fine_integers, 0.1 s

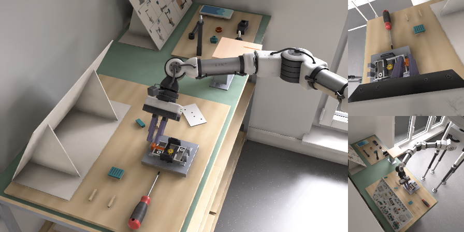R 855 37 918, 4 76 -65, 100 -5 1, 14. Base. Camera 500 813 1841, 25 -67 -70, -94 -34 0
85548,3662,91802,-17579,-16753,-8142,1408,0,0,0

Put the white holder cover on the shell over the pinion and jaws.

85307,3150,92818,-19098,-15503,-8844,5408,-2,7,3
